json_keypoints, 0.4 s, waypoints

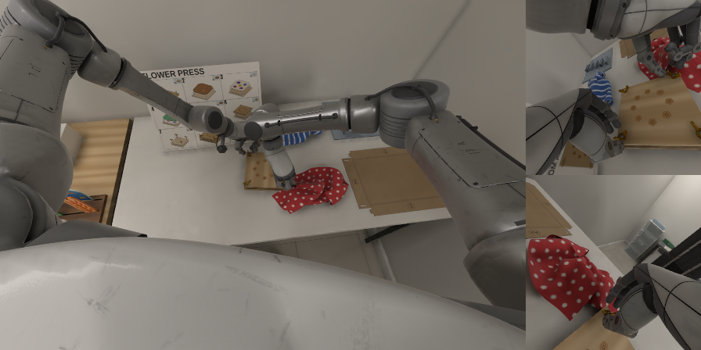R 468 10 66, 0 0 -100, -81 -58 0, 20, tips 16 32 134, 26 68 135, 7 69 135, -11 44 71. L 565 159 65, 0 0 -100, -61 79 0, 20, tips 16 -33 134, 26 -68 135, 7 -68 135, -10 -44 71. Base. Camera 121 13 735, 46 9 -88, 19 -98 0
{"right": {"points": [467.7, 9.9, 186.2, 484.3, 21.6, 66.3, 451.8, -1.8, 66.2], "thumb": [15.6, 32.4, 134.2], "index": [25.6, 68.4, 135.4], "middle": [7.1, 68.8, 135.3], "ring": [-11.1, 43.8, 71.4]}, "left": {"points": [565.5, 159.0, 184.8, 553.3, 174.5, 64.8, 577.5, 143.1, 64.9], "thumb": [15.6, -32.6, 133.8], "index": [25.6, -68.5, 135.2], "middle": [6.6, -68.3, 135.2], "ring": [-10.5, -43.8, 71.4]}, "base": [0.0, 0.0, 0.000]}

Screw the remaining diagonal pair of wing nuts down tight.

{"right": {"points": [463.4, 11.1, 172.7, 478.6, 20.3, 52.7, 448.9, 1.0, 52.7], "thumb": [16.0, 35.8, 134.2], "index": [25.6, 64.9, 135.4], "middle": [7.1, 65.3, 135.3], "ring": [-11.2, 43.7, 71.5]}, "left": {"points": [565.0, 158.1, 172.0, 553.7, 172.9, 52.0, 576.3, 143.2, 52.0], "thumb": [15.6, -33.3, 133.8], "index": [25.6, -65.9, 135.2], "middle": [6.6, -64.9, 135.2], "ring": [-10.4, -43.8, 71.5]}}
